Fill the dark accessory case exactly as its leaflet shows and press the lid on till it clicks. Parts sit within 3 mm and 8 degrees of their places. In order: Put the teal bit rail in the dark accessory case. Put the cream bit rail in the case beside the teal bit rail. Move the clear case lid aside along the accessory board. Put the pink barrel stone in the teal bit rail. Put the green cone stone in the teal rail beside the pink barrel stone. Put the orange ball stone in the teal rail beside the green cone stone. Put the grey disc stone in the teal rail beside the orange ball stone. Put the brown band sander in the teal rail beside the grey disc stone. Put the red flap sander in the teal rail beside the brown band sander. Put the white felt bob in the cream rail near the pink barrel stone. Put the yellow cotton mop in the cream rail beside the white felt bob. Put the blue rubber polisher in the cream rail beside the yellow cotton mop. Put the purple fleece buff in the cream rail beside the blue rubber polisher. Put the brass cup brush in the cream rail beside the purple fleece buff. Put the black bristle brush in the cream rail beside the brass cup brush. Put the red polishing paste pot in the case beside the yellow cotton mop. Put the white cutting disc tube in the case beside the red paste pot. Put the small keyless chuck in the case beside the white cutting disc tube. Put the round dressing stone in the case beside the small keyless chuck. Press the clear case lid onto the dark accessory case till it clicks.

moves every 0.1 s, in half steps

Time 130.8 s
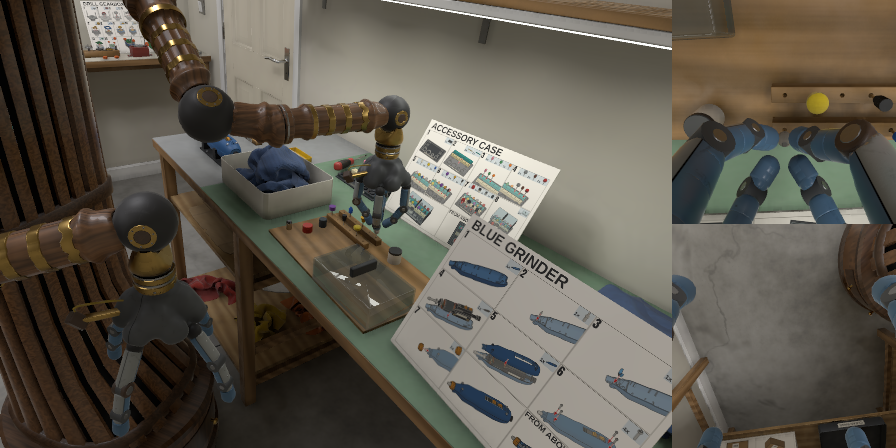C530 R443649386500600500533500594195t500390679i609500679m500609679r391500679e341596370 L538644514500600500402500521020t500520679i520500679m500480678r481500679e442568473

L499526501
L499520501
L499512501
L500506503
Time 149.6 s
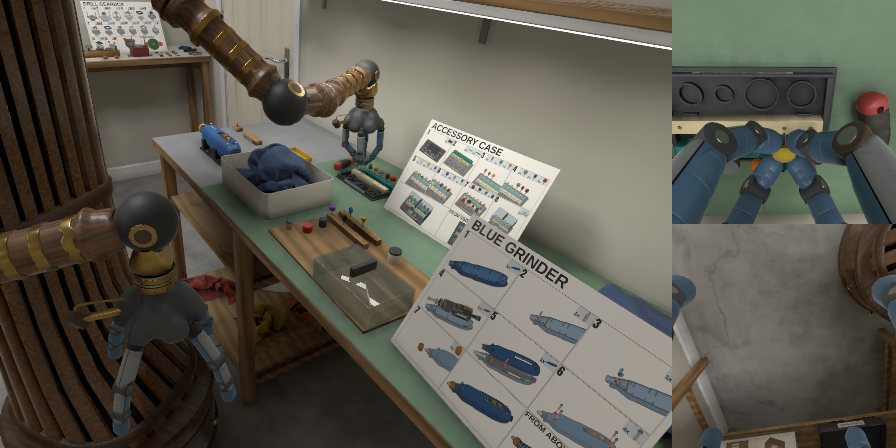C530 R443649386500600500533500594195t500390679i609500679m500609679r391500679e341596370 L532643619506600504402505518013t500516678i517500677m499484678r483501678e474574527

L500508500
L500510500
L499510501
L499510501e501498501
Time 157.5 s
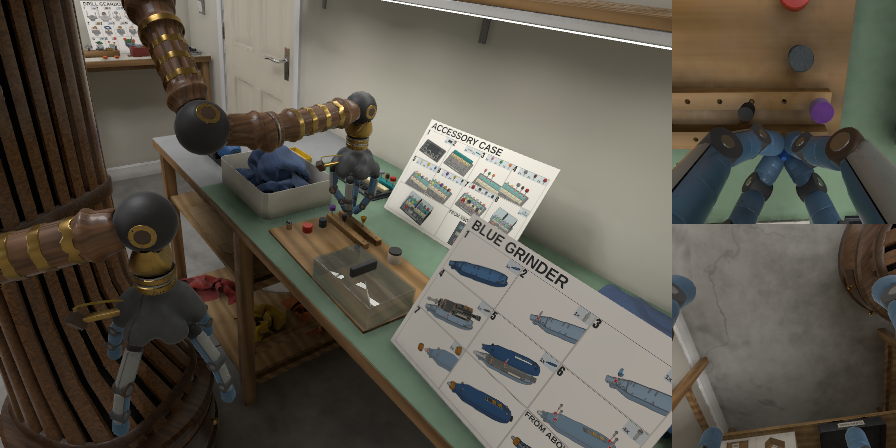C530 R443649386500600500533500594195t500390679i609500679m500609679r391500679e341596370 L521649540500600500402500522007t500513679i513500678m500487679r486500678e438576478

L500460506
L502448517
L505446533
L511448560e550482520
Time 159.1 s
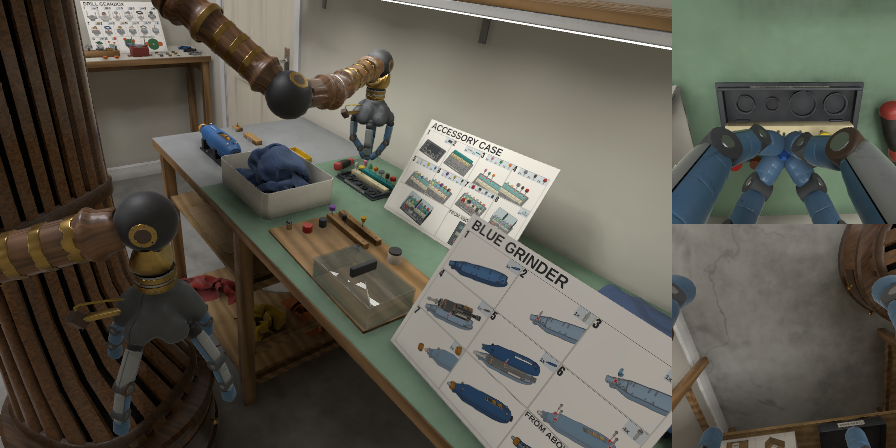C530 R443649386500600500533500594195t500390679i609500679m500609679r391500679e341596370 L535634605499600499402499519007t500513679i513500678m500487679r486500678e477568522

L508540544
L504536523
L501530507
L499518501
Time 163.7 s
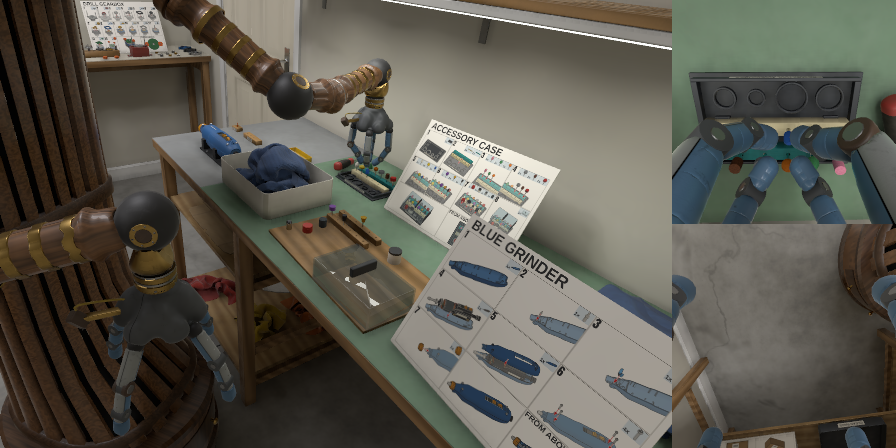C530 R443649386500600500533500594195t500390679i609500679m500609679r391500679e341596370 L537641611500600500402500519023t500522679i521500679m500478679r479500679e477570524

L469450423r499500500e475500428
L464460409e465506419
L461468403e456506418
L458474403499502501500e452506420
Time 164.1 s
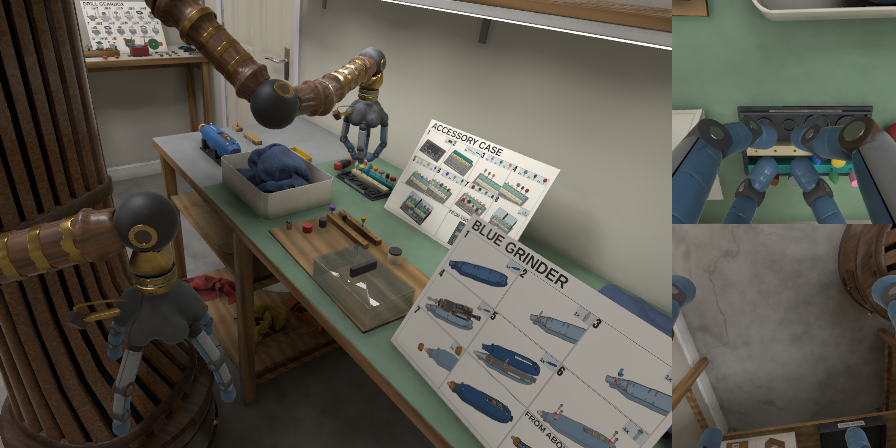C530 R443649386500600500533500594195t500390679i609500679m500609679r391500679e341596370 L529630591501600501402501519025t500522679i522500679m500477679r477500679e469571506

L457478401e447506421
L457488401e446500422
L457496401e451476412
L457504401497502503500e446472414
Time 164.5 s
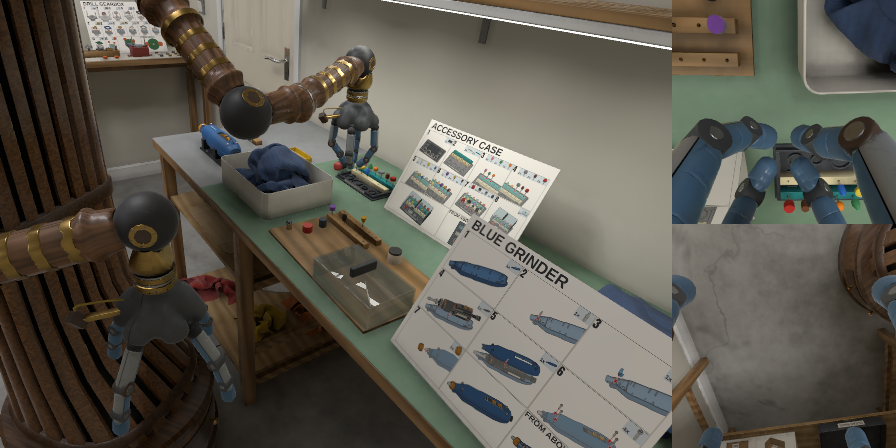C530 R443649386500600500533500594195t500390679i609500679m500609679r391500679e341596370 L520627569501600501402501520025t500522679i522500679m500477679r477500679e456570487

L458512400e433488426
L461520406500502503500e428500438
L465526416e432502448
L472532433
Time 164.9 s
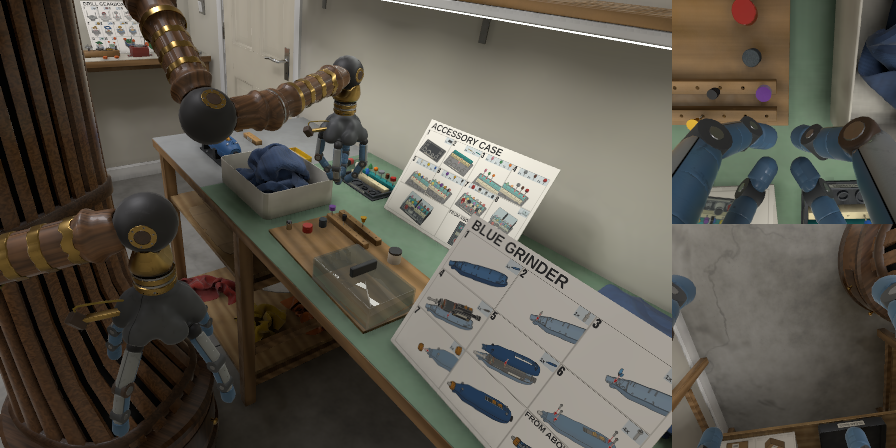C530 R443649386500600500533500594195t500390679i609500679m500609679r391500679e341596370 L511631548501600501402501521025t500522679i522500679m500477679r477500679e440569472

L480540451
L487542471
L494538487
L497526497
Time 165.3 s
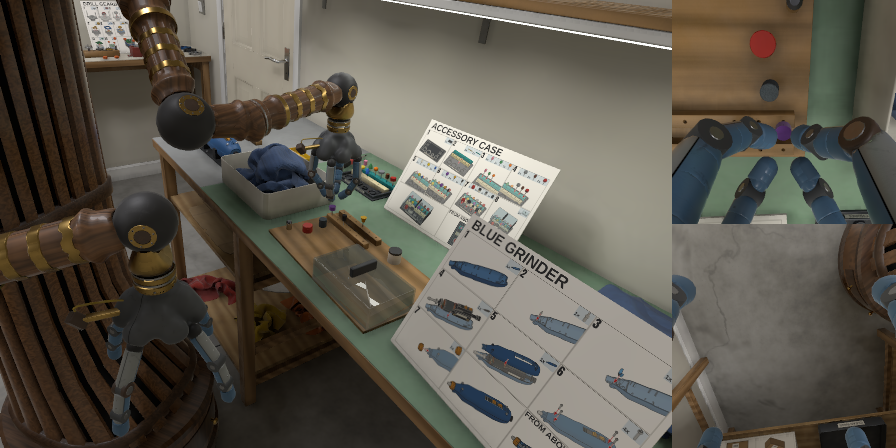C530 R443649386500600500533500594195t500390679i609500679m500609679r391500679e341596370 L508639541500600501402500521025t500522679i522500679m500477679r477500679e432572470

hold
hold
hold
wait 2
L498502504
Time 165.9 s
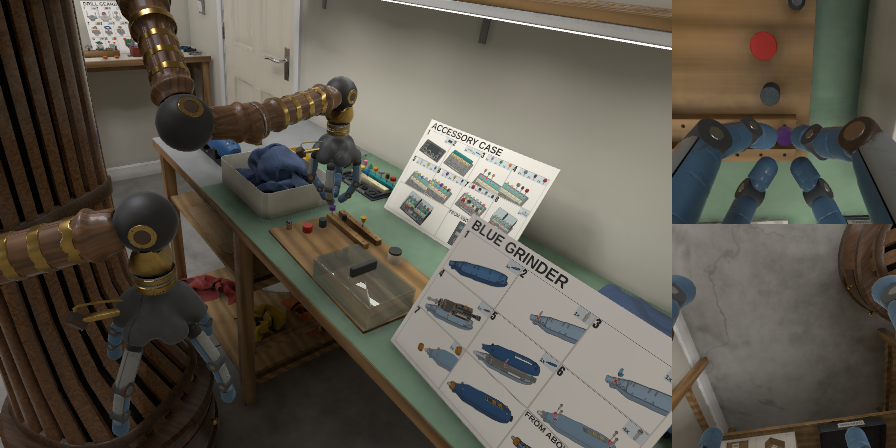C530 R443649386500600500533500594195t500390679i609500679m500609679r391500679e341596370 L508641540500600500402500521025t500522679i522500679m500477679r477500679e432572470

hold
L498500504
hold
hold
L500510503
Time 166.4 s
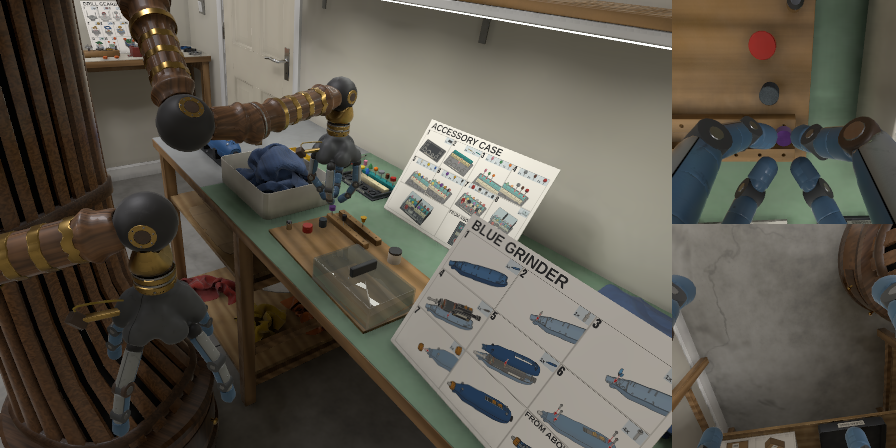C530 R443649386500600500533500594195t500390679i609500679m500609679r391500679e341596370 L508641541500600500402500521025t500522679i522500679m500477679r477500679e432572470

L500522503
L500526503
L499524501e500502503
L499520501
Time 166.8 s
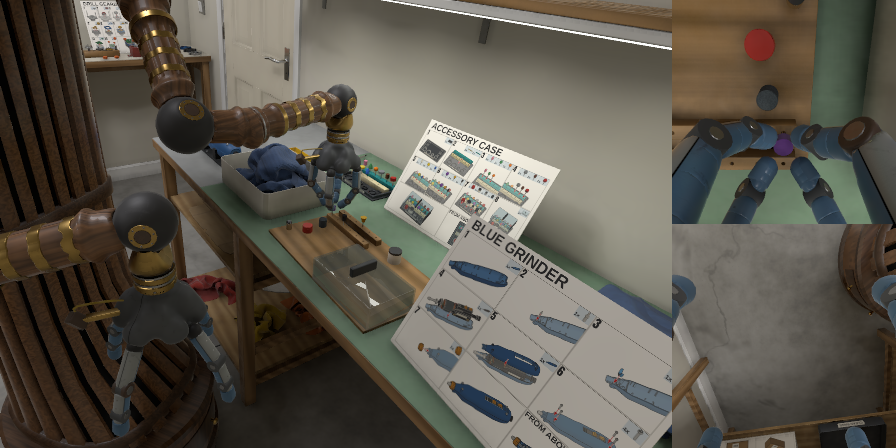C530 R443649386500600500533500594195t500390679i609500679m500609679r391500679e341596370 L508647541500600500402500521025t500522679i522500679m500477679r477500679e431574471

L499516501
hold
hold
Lt500497500i497500500m500503500r502500500
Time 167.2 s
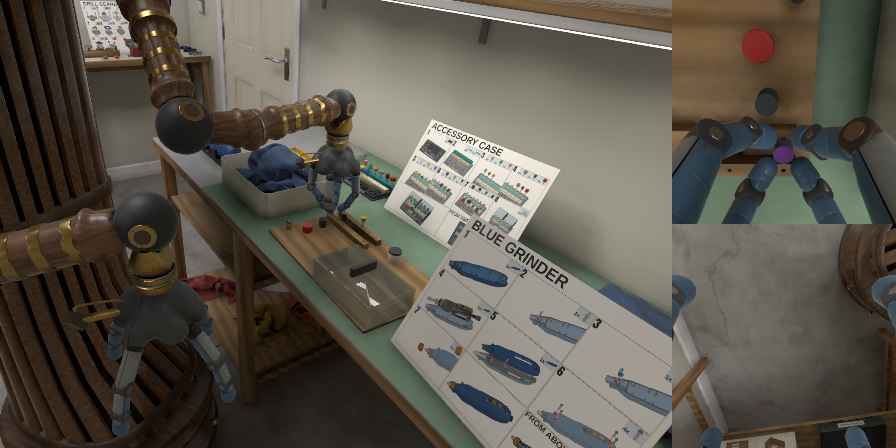C530 R443649386500600500533500594195t500390679i609500679m500609679r391500679e341596370 L508649541500600500402500521025t500522679i522500679m500477679r477500679e431574471

Lt500495500i495500500m500505500r505500500
Li495500500
Lt500495500i494500500m500505500r505500500
Lt500495500i494500500m500505500r505500500
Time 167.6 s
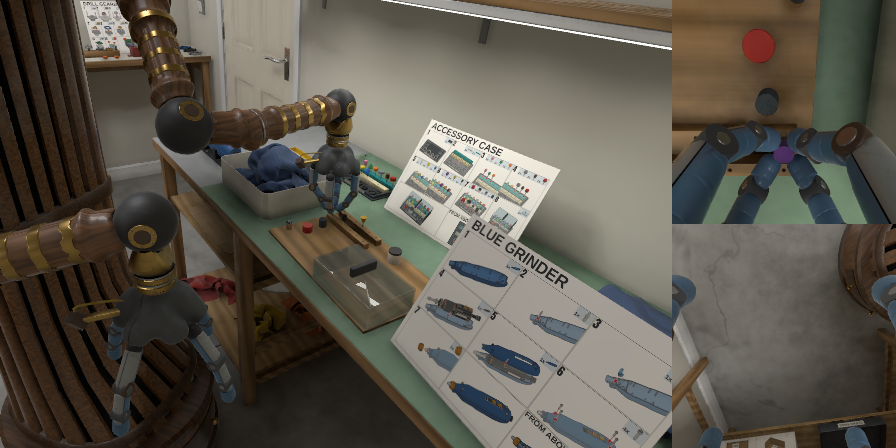C530 R443649386500600500533500594195t500390679i609500679m500609679r391500679e341596370 L508649541500600500402500521016t500517679i518500680m500482680r482500679e431574471

Lt500499499i497500498m500503498r502500498
Lt500497497i493500495m500507495r507500496
Lt500493495i489500493m500511493r511500493
Li488500493m500512493r512500493
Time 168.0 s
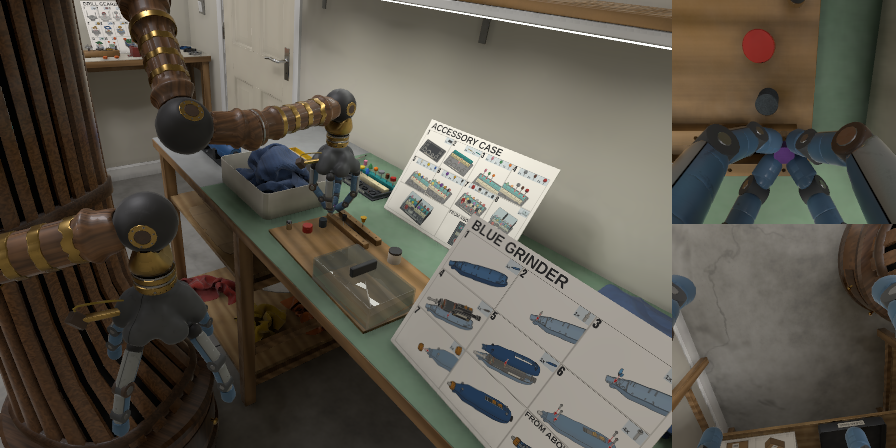C530 R443649386500600500533500594195t500390679i609500679m500609679r391500679e341596370 L508649541500600500402500521014t500516678i516500678m500483678r483500678e431574471

Lm501511494r511500494
hold
hold
L500480503i490499495m500510495
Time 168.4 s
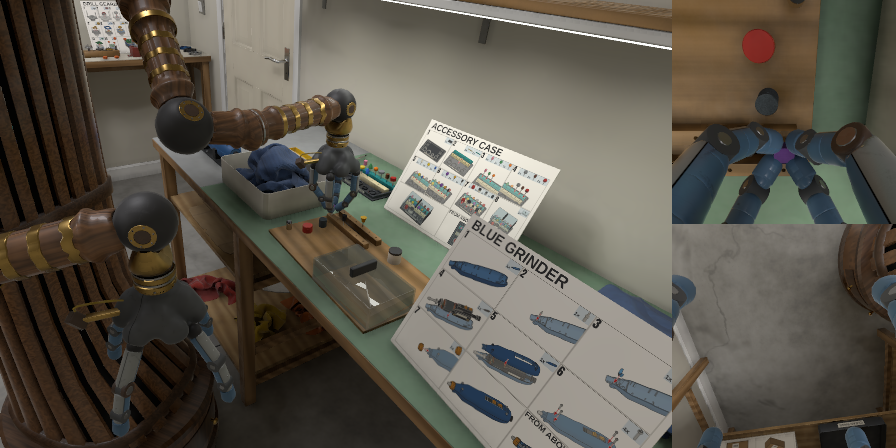C530 R443649386500600500533500594195t500390679i609500679m500609679r391500679e341596370 L508648541500600500402500521013t500516678i516501678m500484678r484500678e431574471

L501460504
L505450514
L511446530
L524448554e558484523
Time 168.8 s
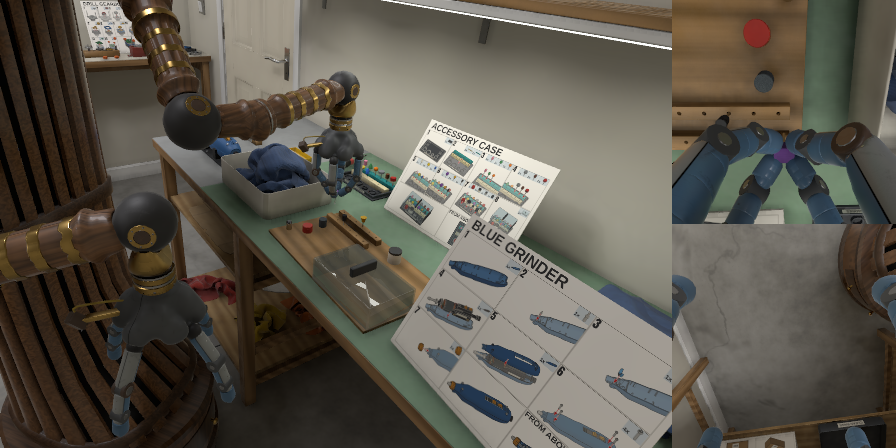C530 R443649385500600500533500594195t500390679i609500679m500609679r391500679e341596370 L510637545500600500402500521013t500516678i516500678m500484678r484500678e435572472

L534456574e575484538
L541466587e579490552
L543472593500498497500e578492559
L545478594e575492562
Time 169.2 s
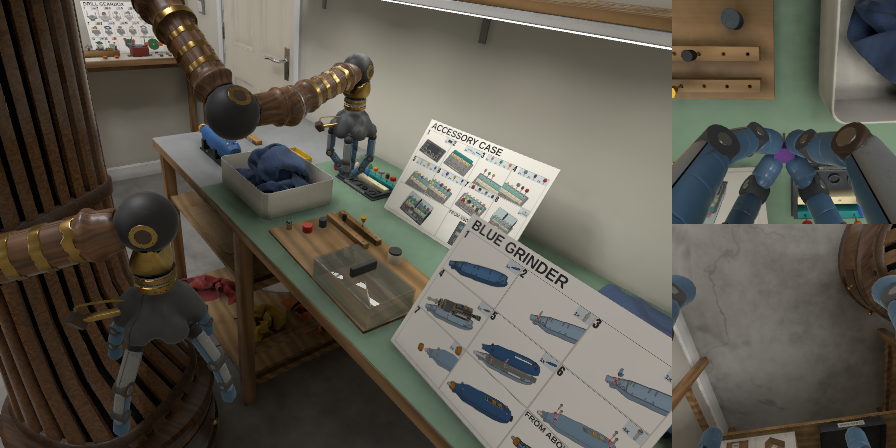C530 R443649386500600500533500594195t500390679i609500679m500609679r391500679e341596370 L520630564501600500402501520013t500516678i516500678m500484678r484500678e452569482

L545484597502498496500e572492567
L545494597e566492573
L545502597503498497500e560492575
L545512597e554494578
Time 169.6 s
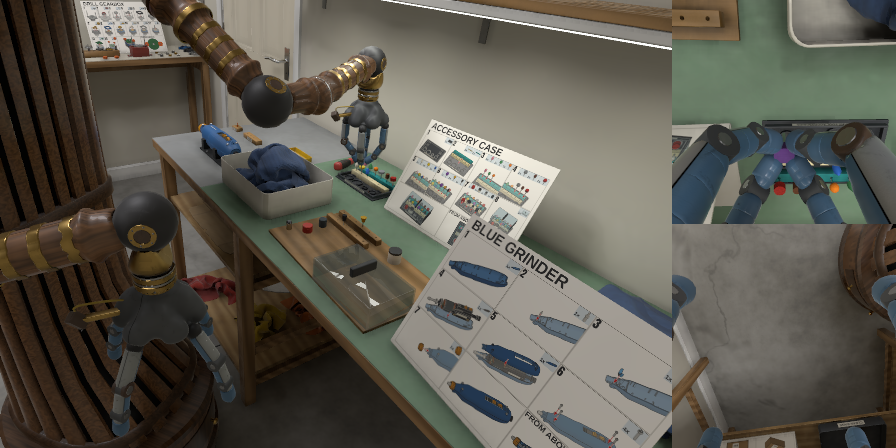C530 R443649386500600500533500594195t500390679i609500679m500609679r391500679e341596370 L530629585501600501402501519013t500516678i516500678m500484678r484500678e467567498

L543520593502498496500e547496579
L540526583e539496573
L536530573e529498565
L527536557e518502553
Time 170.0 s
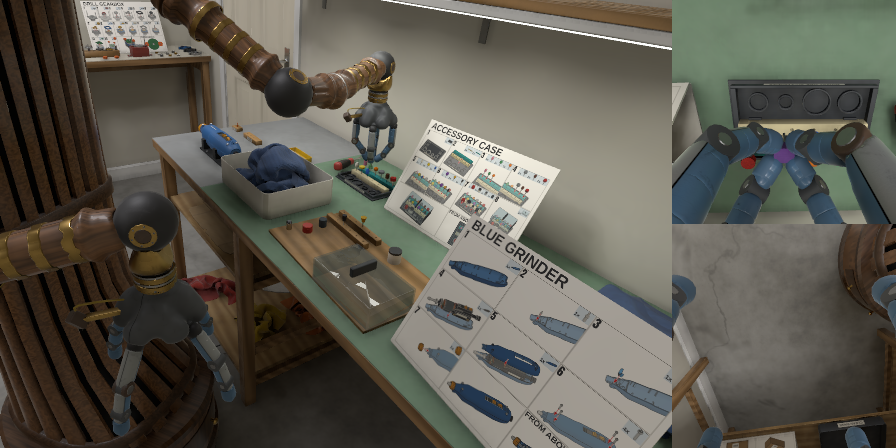C530 R443649386500600500533500594195t500390679i609500679m500609679r391500679e341596370 L539635603502600501402501519013t500516678i516500678m500484678r484500678e477566515

L519540539
L510538520
L504530507
L499516501
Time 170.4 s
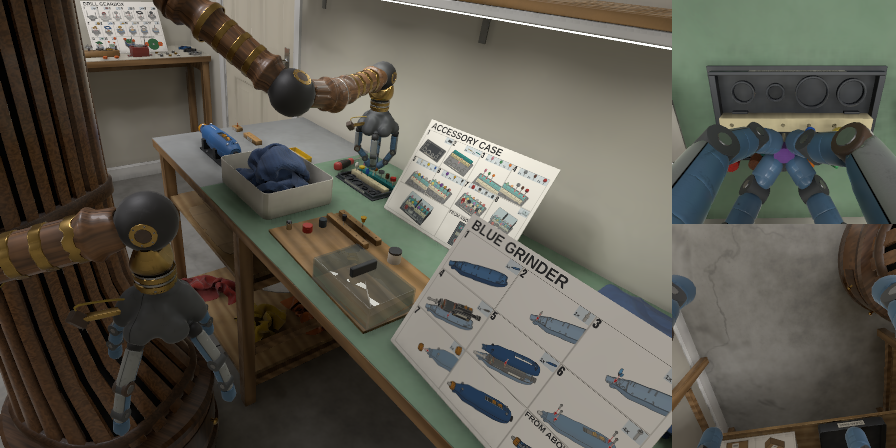C530 R443649386500600500533500594195t500390679i609500679m500609679r391500679e341596370 L541643607502600501402502519013t500516678i516500678m500484678r484500678e478567522

hold
hold
hold
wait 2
L499500499
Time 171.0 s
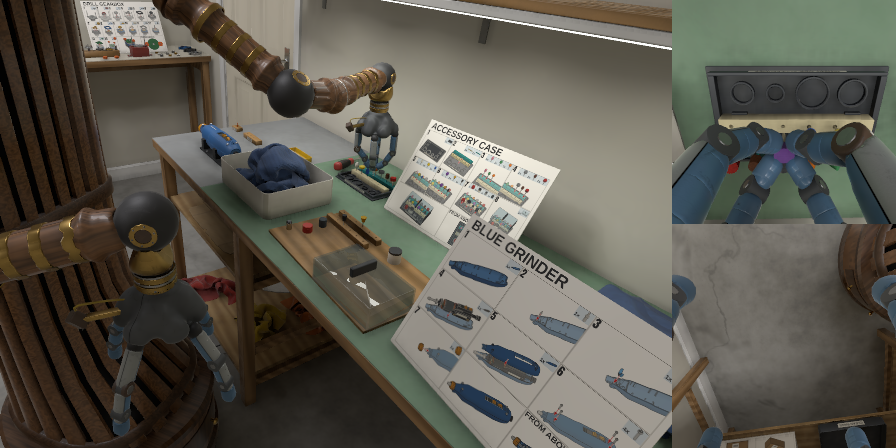C530 R443649386500600500533500594195t500390679i609500679m500609679r391500679e341596370 L541643607503600502402502519013t500516678i516500678m500484678r484500678e478568522

hold
hold
L497498500
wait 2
L497500500t500493496i490499494m501509495r509501495
L497504500
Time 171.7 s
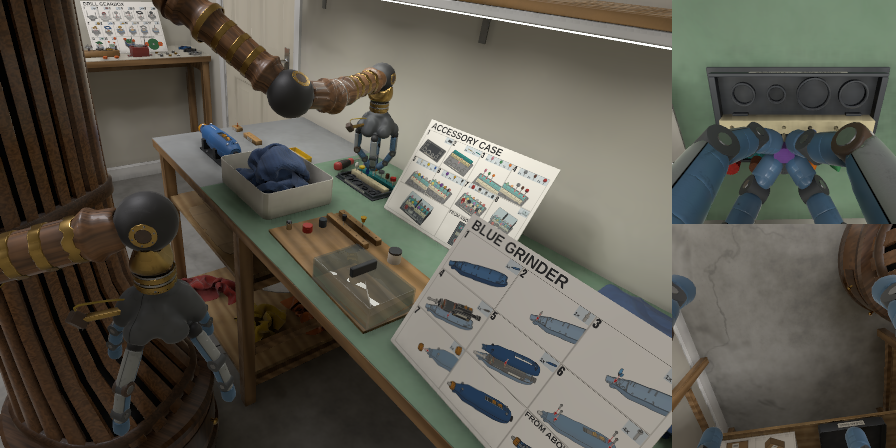C530 R443649386500600500533500594195t500390679i609500679m500609679r391500679e341596370 L541643606503600502402502519013t500516678i516500678m500484678r484500678e478568522

L497508500
L499508501
L499508501
L499508501
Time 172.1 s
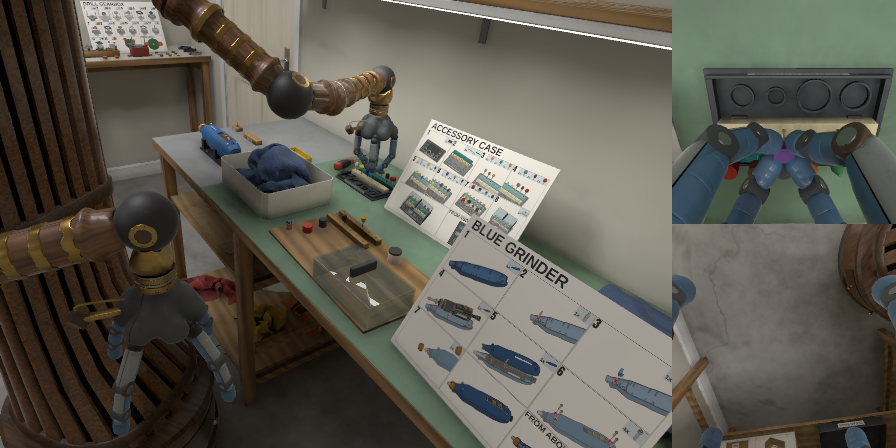C530 R443649386500600500533500594195t500390679i609500679m500609679r391500679e341596370 L541645606503600501402502519012t500516678i516500678m500484678r483500678e477569522

L499508501
L499508501
L497508500
L497508500
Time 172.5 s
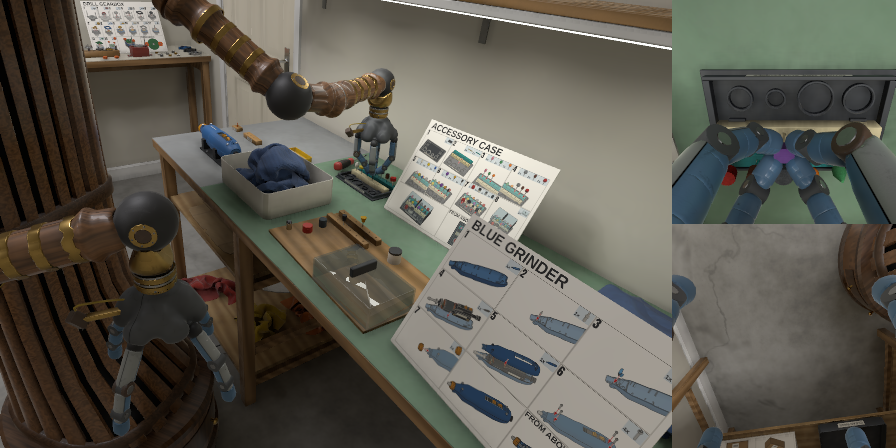C530 R443649386500600500533500594195t500390679i609500679m500609679r391500679e341596370 L541647607503600501402502519012t500516678i516500678m500484678r483500678e477570523

L499508501
L499510501
hold
L497502500
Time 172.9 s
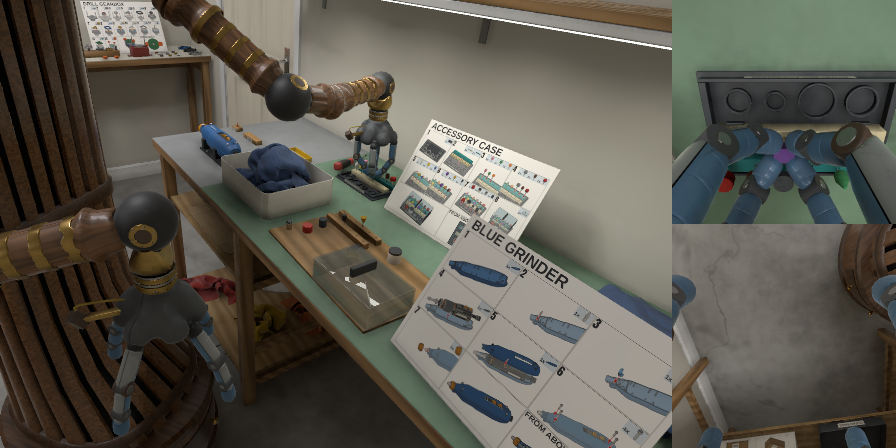C530 R443649386500600500533500594195t500390679i609500679m500609679r391500679e341596370 L541649607503600501402502519012t500516678i516500678m500484678r484500678e476570523

hold
hold
hold
Lt500496499i495500498m500505498r505500498
Lt500499500i499500500m500501500r501500500
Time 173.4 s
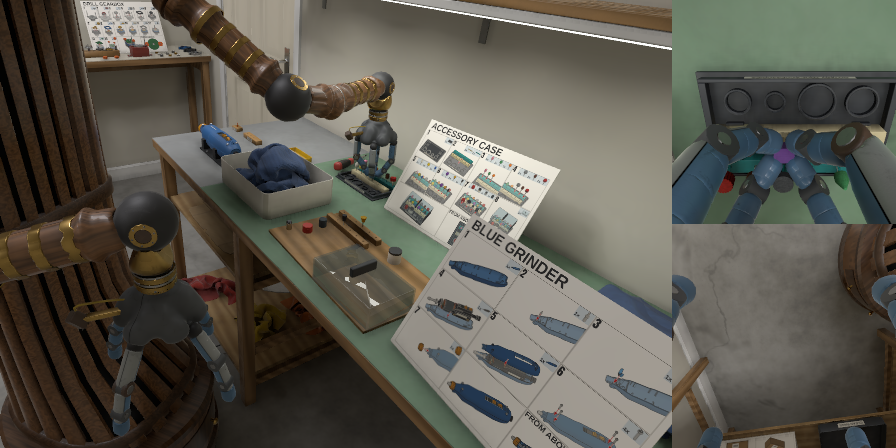C530 R443649386500600500533500594195t500390679i609500679m500609679r391500679e341596370 L541649607503600502402502519013t500516678i516500678m500483678r483500678e476570523

Lt500501500i501500500m500499500r499500500
Lt500502499i501500499m500499499r499500499
Lt500502499i502500499m500498499r498500499
hold
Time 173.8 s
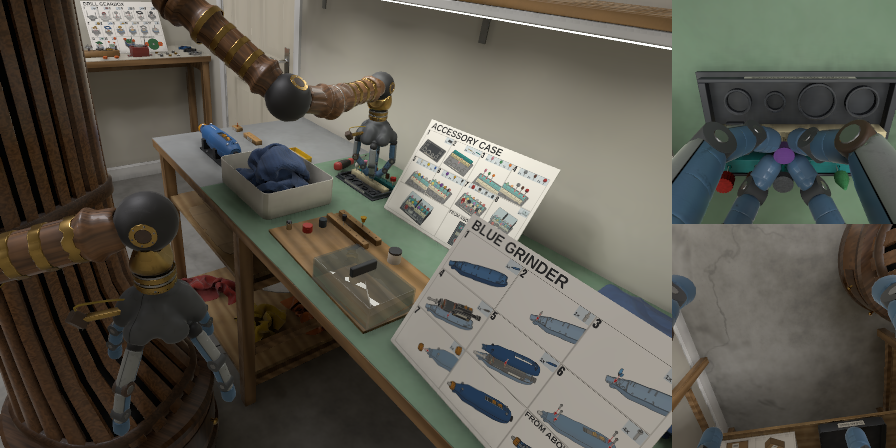C530 R443649386500600500533500594195t500390679i609500679m500609679r391500679e341596370 L541649607503600502402502519018t500519678i518500678m500481678r481500678e476570523

Lt500501500m500498500r498500500
Lt500501500i502500500m500499500r499500500
L499496501t500504501i505500501m500496501r496500501
L499490501t500505501e506490497
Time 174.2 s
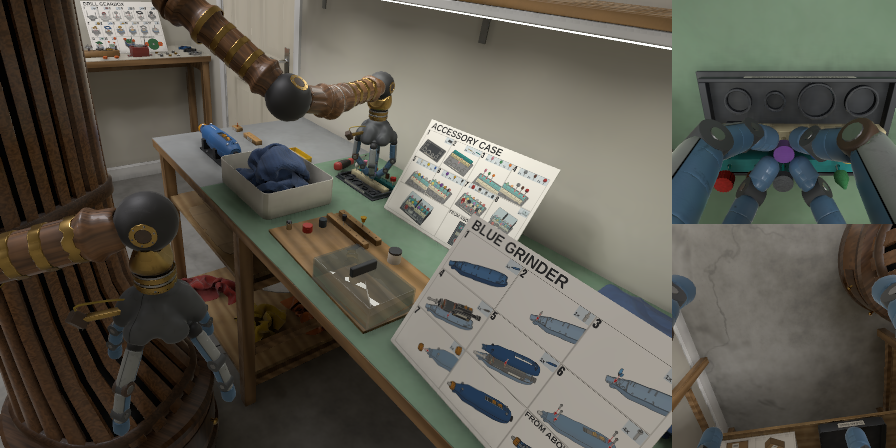C530 R443649386500600500533500594195t500390679i609500679m500609679r391500679e341596370 L541649607503600502402502519023t500521678i521500678m500478678r478500678e476570523

L499478499
L499462496
L497450484t500498499i497500499m500502499r502500499
L492444464t500495498i493500497m500507497r507500497
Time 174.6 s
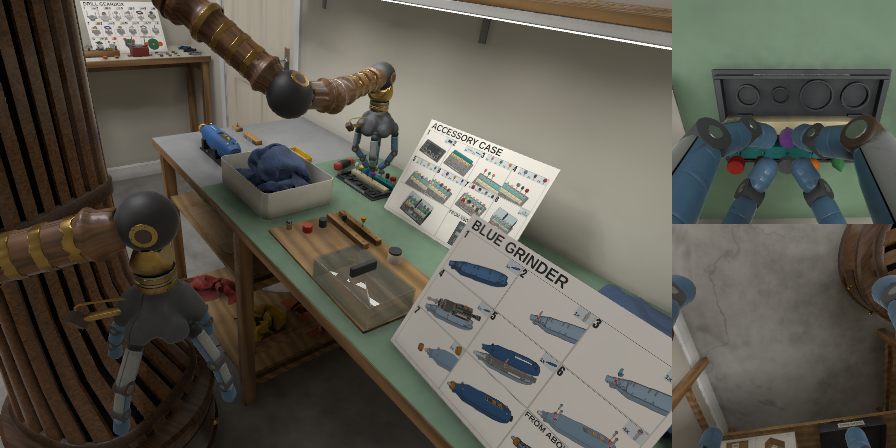C530 R443649386500600500533500594195t500390679i609500679m500609679r391500679e341596370 L541641604503600501402503518025t500523678i522500678m500478678r477500678e477568520

L490446439t500499500i499500500m500501500r501500500e490484441
L486450416t500498499i496500498m500504498r504500498e481484428
L484458401t500501502i503500502m500498502r498500502e471490423
L484468396500502503500t500499500i498500500m500502500r501500500e466492423
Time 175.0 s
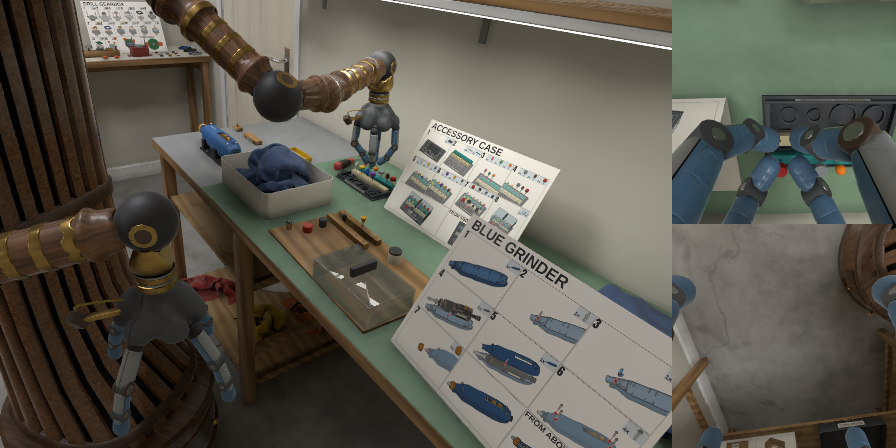C530 R443649386500600500533500594195t500390679i609500679m500609679r391500679e341596370 L538631585503600502402503519021t500521678i520500678m500480678r480500678e472565505

L484474393498502504500t500496498i494500497m500506497r505500497
L484476393t500501500i502500501m500498501r499500501
L484484393497502503500r497500502e455492433
L483494391e452492435
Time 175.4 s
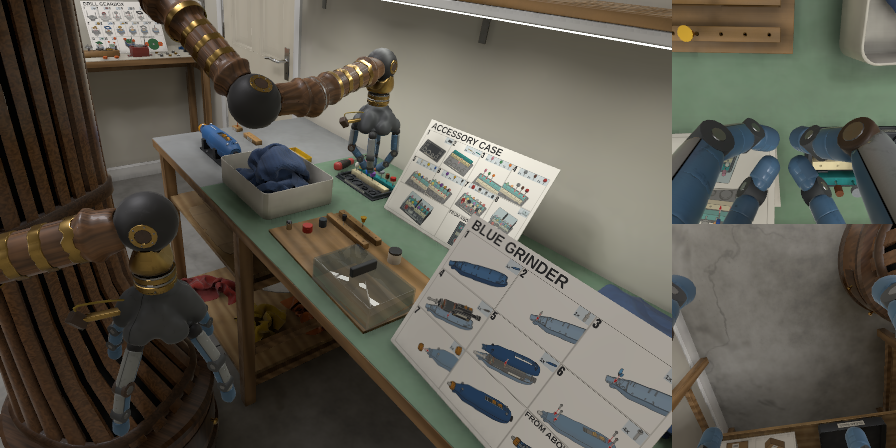C530 R443649386500600500533500594195t500390679i609500679m500609679r391500679e341596370 L535626561502600501402502520022t500521678i521500679m500479679r479500678e462564488

L483502391498502504500e451494439
L483508394e449496446
L484516399e450498454
L485524409e454500461
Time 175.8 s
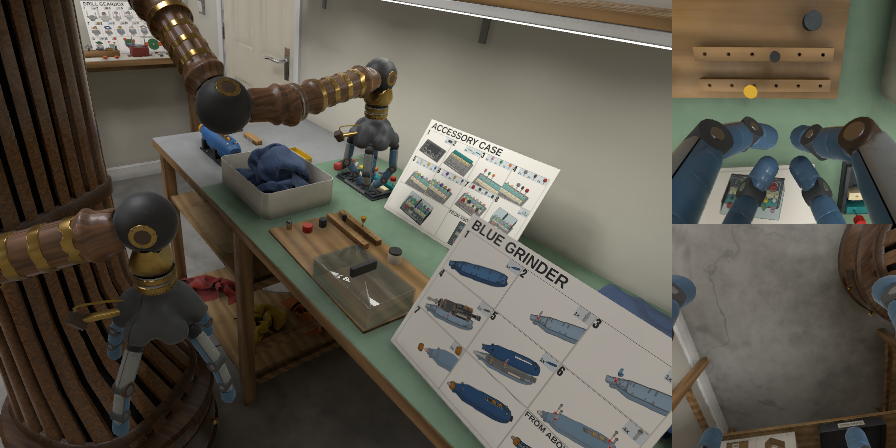C530 R443649386500600500533500594195t500390679i609500679m500609679r391500679e341596370 L531629538501600501402500521024t500522679i522500679m500478679r479500679e450564475

L490532426
L493540447497502500500
L493542468
L496538487499500501500
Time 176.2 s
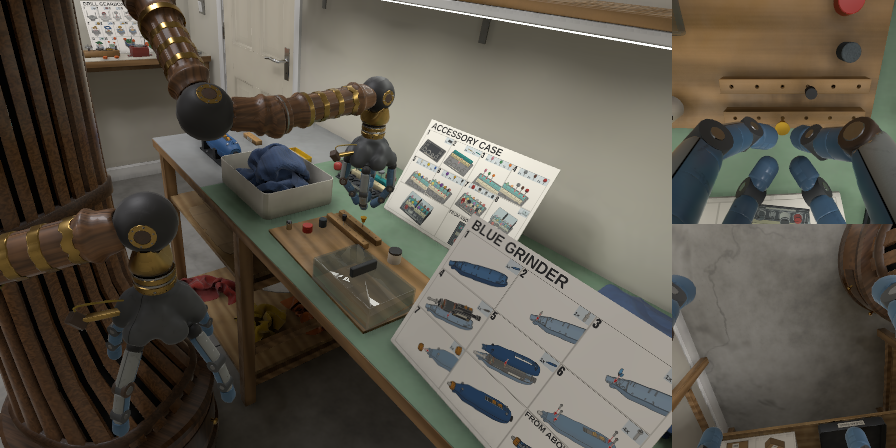C530 R443649386500600500533500594195t500390679i609500679m500609679r391500679e341596370 L530638527500600500402500521024t500522679i522500679m500478679r479500679e442566471

L499526496
L499510501
hold
hold
hold
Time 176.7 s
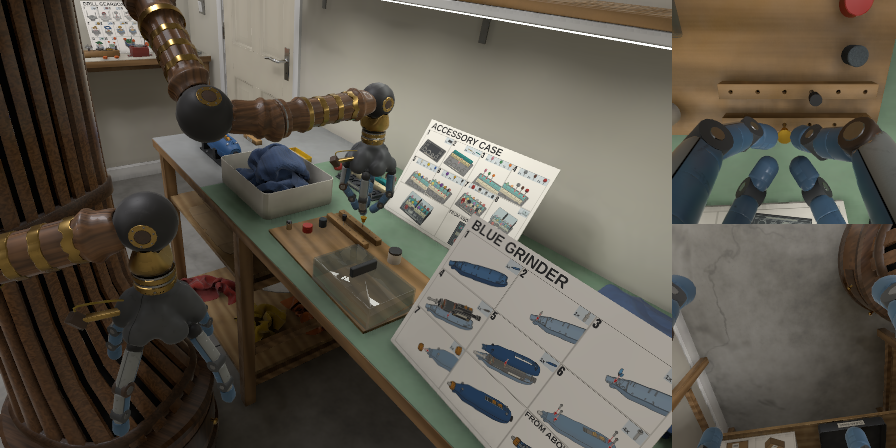C530 R443649386500600500533500594195t500390679i609500679m500609679r391500679e341596370 L530640527500600500402500521024t500522679i522500679m500478679r479500679e441567472

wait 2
L498498504
hold
L500500503
L500500503
L500502503
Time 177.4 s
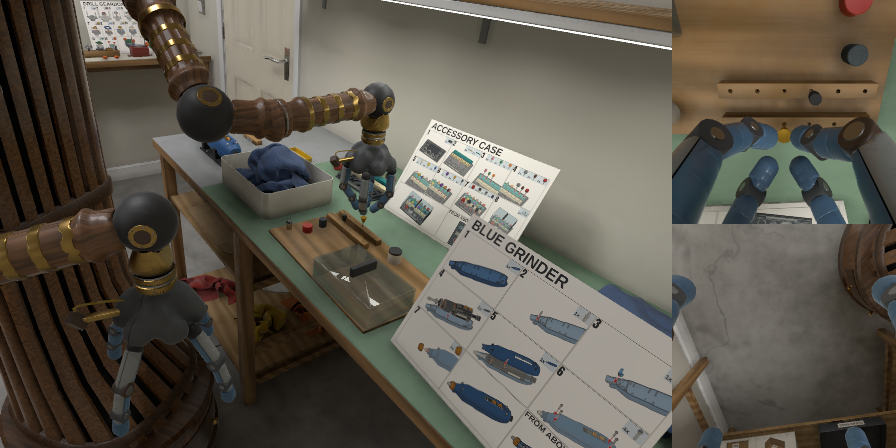C530 R443649386500600500533500594195t500390679i609500679m500609679r391500679e341596370 L530640527500600500402500521024t500522679i522500679m500478679r479500679e441567472

L497510503
L497520503
L500526503e501504504
L500526503
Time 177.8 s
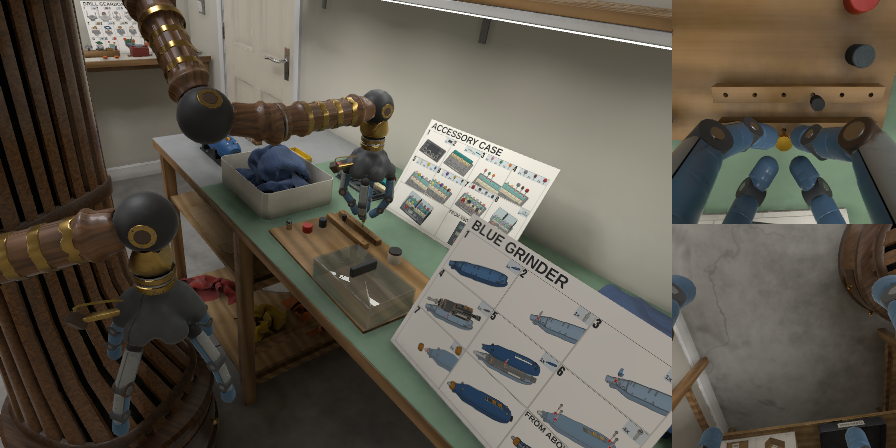C530 R443649386500600500533500594195t500390679i609500679m500609679r391500679e341596370 L530644527500600500402500521024t500522679i522500679m500478679r479500679e441569473

L499520501
L497516503
hold
hold
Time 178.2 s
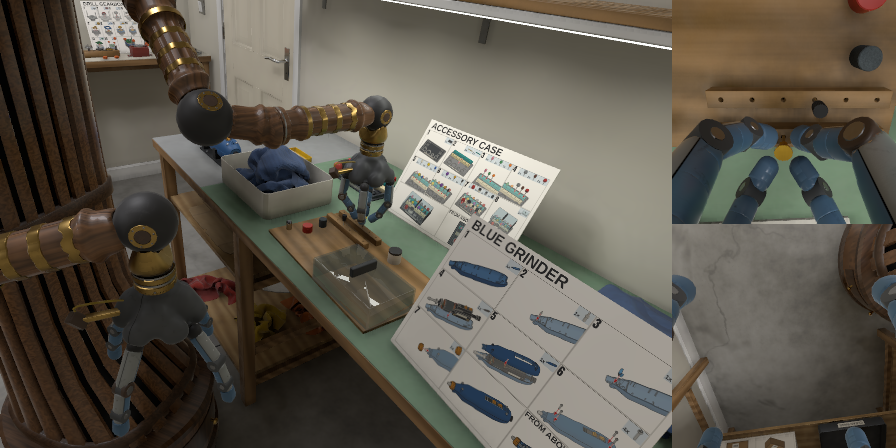C530 R443649386500600500533500594195t500390679i609500679m500609679r391500679e341596370 L530648527500600500402500521024t500522679i522500679m500478679r479500679e441570474

Lt500498500i497500500m500503500r503500500
Lt500496500i495500500m500505500r505500500
Lt500496500i494500500m500506500r505500500
Lt500496501i494500500m500506500r506500500
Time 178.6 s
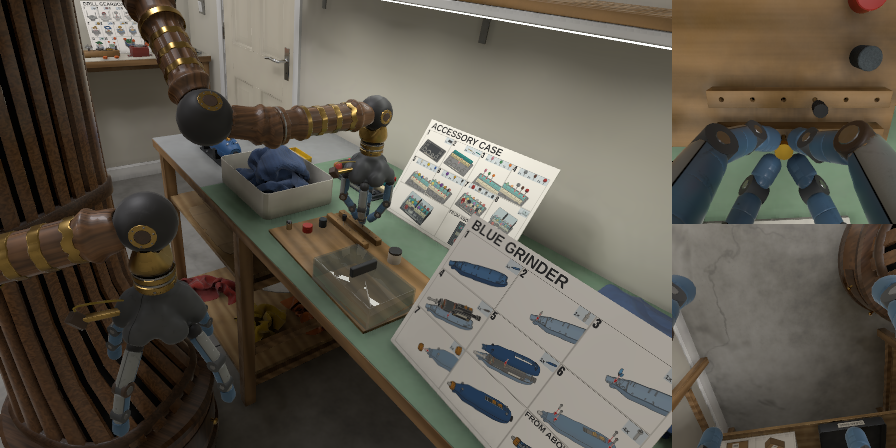C530 R443649386500600500533500594195t500390679i609500679m500609679r391500679e341596370 L530648527500600500402500521016t500518679i518500680m500482680r482500679e441570473

Lt500496500i499500499m500506499r503500499
Lt500499499i496500498m500504498r504500498
Lt500496497i491499495m500508495r508500495
Lt500493495i487499493m500512493r512500493
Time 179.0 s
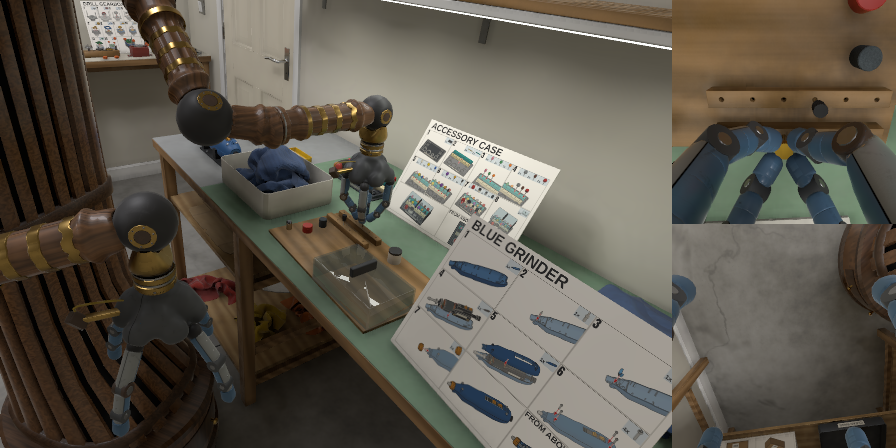C530 R443649386500600500533500594195t500390679i609500679m500609679r391500679e341596370 L530648527500600500402500521014t500518679i517501679m500484679r484500679e441570473

L500500503t500492495i487499493m500512493r512500493
hold
Lt500493496i487500493
hold
hold
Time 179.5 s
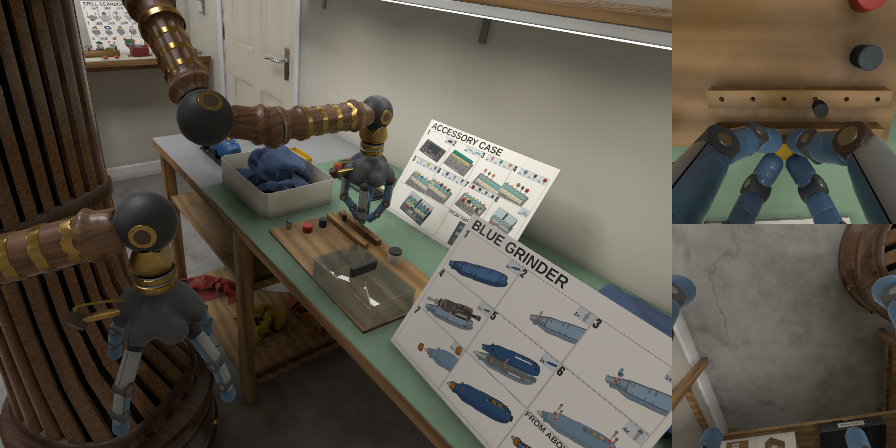C530 R443649386500600500533500594195t500390679i609500679m500609679r391500679e341596370 L530648527500600500402500521013t500517678i516501679m500485679r484500679e441570474

L499480501
L498458504
L502446517
L504446534e528480504
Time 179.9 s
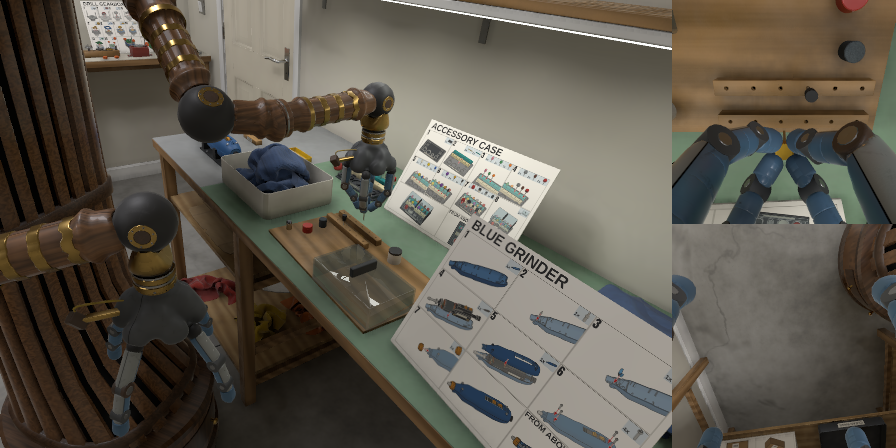C530 R443649386500600500533500594195t500390679i609500679m500609679r391500679e341596370 L530639529500600500402500521013t500517678i516501679m500485679r484500679e442568473

L511450560e544480516
L516458583e556486533
L520468597e563490546
L520474603500498500500e562492554
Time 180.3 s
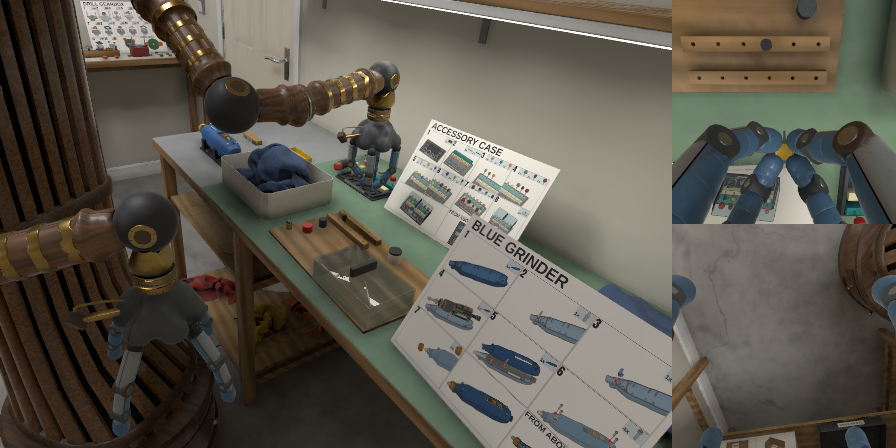C530 R443649386500600500533500594195t500390679i609500679m500609679r391500679e341596370 L534630547500600500402500521013t500517678i516501679m500485679r484500679e453564479

L519480607e562494560
L517486609e560496564
L520494606499498499500e559496568
L523500606e556496574
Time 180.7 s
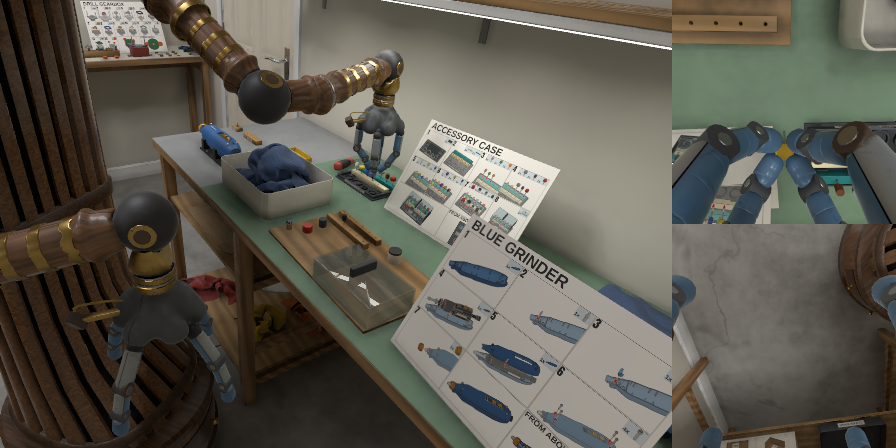C530 R443649386500600500533500594195t500390679i609500679m500609679r391500679e341596370 L539628570500600499402500520013t500517678i516501679m500485679r484500679e467563493

L523508606501498499500e551498578
L521514604e544498579
L521522595e537500577
L518528583e528502569
